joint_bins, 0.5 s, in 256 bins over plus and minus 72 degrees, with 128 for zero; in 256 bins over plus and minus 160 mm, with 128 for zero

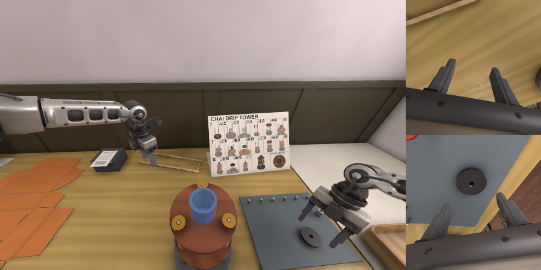R joints 90 59 -115 95 -71 70 -107, 388 -283 74, -25 24 -94, -70 -71 1, 74. L joints 105 54 -119 90 -81 74 2, 480 320 161, 0 0 -100, -50 -87 0, 58. Torso joints 451. Base. Camera 127 19 544, 82 18 -54, 21 -98 0

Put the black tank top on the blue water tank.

126 128 128 125 128 127 125 171 128 128 128 128 128 128 128 134 128 128 128 128
